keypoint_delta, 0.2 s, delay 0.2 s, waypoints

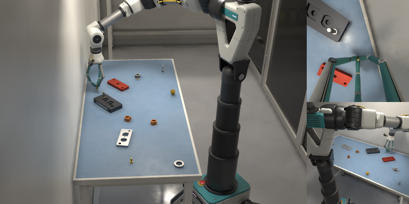R -298 1226 2198, -2 100 0, -70 -2 71, 3, tips 0 -7 199, 8 5 199, -6 4 199. Base. Camera 2113, 1 52 85, 100 -1 0

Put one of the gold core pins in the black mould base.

R556433438444497507452491501t500507497i490494496m510494495 B500500500
